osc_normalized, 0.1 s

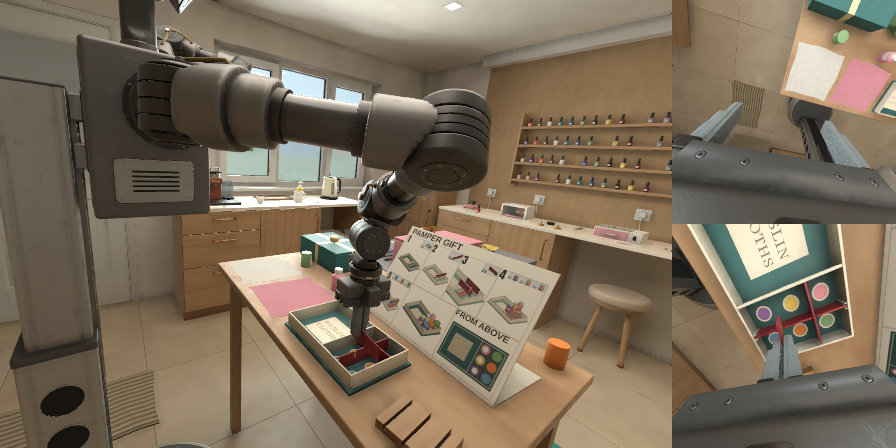R 397 -346 95, 0 0 -100, 98 -17 0, 2. L 428 428 468, 0 0 -100, 0 -100 0, 110. Base. Camera -28 -772 466, 60 76 -22, 79 -60 8

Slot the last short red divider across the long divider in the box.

[0.003, 0.025, -0.034, -0.008, 0.003, 0.035, 1.00, 0.000, 0.000, 0.000, 0.000, 0.000, 0.000, -1.00, 0.000, 0.000, 0.000]
